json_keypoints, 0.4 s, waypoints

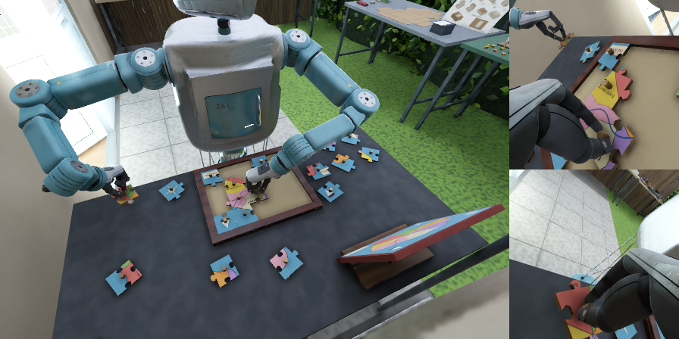R 294 -424 79, 0 -1 -100, -92 40 -1, 0, tips 15 35 124, 16 57 126, 6 44 70. L 401 0 42, -1 -5 -100, 18 98 -5, 4, tips 15 -33 125, 16 -62 126, 7 -43 68. Base. Camera 848 -146 677, -64 20 -75, 30 95 -1
{"right": {"points": [294.1, -423.5, 199.4, 303.7, -428.3, 79.5, 285.2, -420.2, 79.4], "thumb": [14.9, 35.3, 124.4], "index": [15.8, 57.0, 126.0], "middle": [6.3, 44.0, 69.5]}, "left": {"points": [402.1, 5.0, 161.9, 403.4, 11.5, 41.4, 399.1, -12.4, 42.6], "thumb": [15.4, -33.2, 125.0], "index": [16.0, -61.7, 125.8], "middle": [6.6, -43.4, 68.2]}, "base": [0.0, 0.0, 0.000]}

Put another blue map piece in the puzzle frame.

{"right": {"points": [301.1, -301.8, 199.2, 309.1, -308.4, 79.2, 293.5, -295.7, 79.1], "thumb": [15.2, 39.6, 123.2], "index": [16.0, 52.8, 124.7], "middle": [6.3, 43.9, 70.0]}, "left": {"points": [382.0, 61.8, 195.3, 386.4, 73.3, 74.6, 375.1, 39.4, 76.3], "thumb": [15.4, -24.9, 124.0], "index": [15.0, -68.8, 125.8], "middle": [6.6, -43.4, 72.9]}, "base": [0.0, 0.2, 0.000]}
